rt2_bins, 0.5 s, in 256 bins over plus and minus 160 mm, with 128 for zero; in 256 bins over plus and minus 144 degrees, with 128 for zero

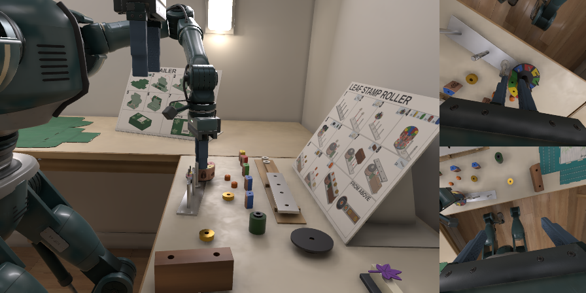R 317 -153 305, 0 0 -100, 0 -100 0, 110. L 403 86 63, 1 0 -100, -27 96 -1, 21. Base. Camera 410 -676 328, 5 96 -28, 100 -4 3

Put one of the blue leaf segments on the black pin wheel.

0 128 128 128 128 128 128 0 166 86 160 128 128 154 206 128 128 128
